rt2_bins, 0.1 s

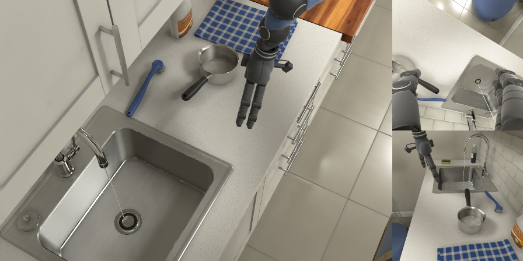R 643 -284 1137, 15 15 -98, -39 92 8, 152, tips 0 -92 177, 15 90 178, -15 90 178. Camera 309 531 2313, 29 -46 -84, -87 -49 -3

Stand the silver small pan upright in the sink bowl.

0 140 114 124 131 123 138 0 128 128 128 128 128 128 128 128 128
